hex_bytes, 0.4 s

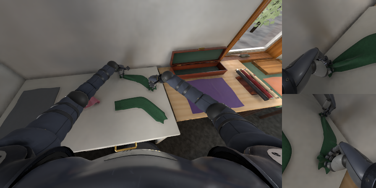R 91 621 481, 0 100 0, -57 0 82, 8, tips 15 33 125, 21 55 126, 4 57 125, -12 55 122, -28 57 109. L -167 620 611, 0 100 4, -10 4 -99, 2, tips 15 -34 125, 21 -50 126, 4 -51 126, -12 -52 122, -28 -57 109. Base. Head 0 57. Camera 1437, 0 84 55, 100 0 0

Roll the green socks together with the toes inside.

7FB821808800800800FFF8018317F78027BE7F48007B77FD7FF7C07FC8037BC8018047E5803800800800FFF8127327AD7F58707CE7FD8387DE80081A80180B84C801800800800800800
